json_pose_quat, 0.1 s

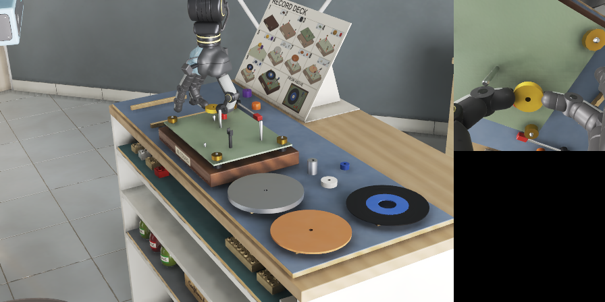R 617 50 100, 0 0 -100, -60 80 0, 32, tips 0 -30 158, 30 95 177, 0 25 159, -30 95 176. Base. Camera 290 -1661 795, 19 89 -42, 97 -22 -4
{"arm": {"position": [0.617, 0.050, 0.100], "rotation": [0.001, 0.317, -0.948, -0.002], "gripper": 0.032, "thumb": [0.000, -0.030, 0.158], "index": [0.030, 0.095, 0.177], "middle": [0.000, 0.025, 0.159], "ring": [-0.030, 0.095, 0.176]}, "base": [0.000, 0.000, 0.000]}

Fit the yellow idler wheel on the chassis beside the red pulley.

{"arm": {"position": [0.616, 0.049, 0.091], "gripper": 0.017, "thumb": [0.000, -0.024, 0.156], "index": [0.030, 0.094, 0.177], "middle": [0.000, 0.017, 0.156]}}
